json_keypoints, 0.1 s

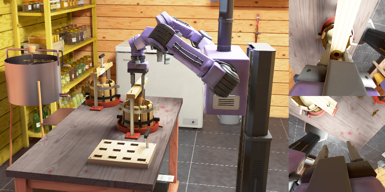R 330 -301 301, 0 0 -100, 57 -82 0, 62. L 440 -94 210, 0 0 -100, -100 9 0, 40. Base. Camera 230 1738 712, 9 -95 -28, -100 -10 0
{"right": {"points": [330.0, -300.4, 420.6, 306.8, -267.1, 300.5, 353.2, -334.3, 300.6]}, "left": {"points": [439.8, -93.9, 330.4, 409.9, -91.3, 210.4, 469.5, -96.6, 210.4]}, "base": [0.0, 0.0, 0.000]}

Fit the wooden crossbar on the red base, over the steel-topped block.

{"right": {"points": [332.4, -303.0, 418.0, 309.5, -269.6, 297.9, 355.3, -337.2, 298.1]}, "left": {"points": [439.8, -94.1, 330.8, 415.0, -92.0, 210.8, 464.5, -96.4, 210.8]}}
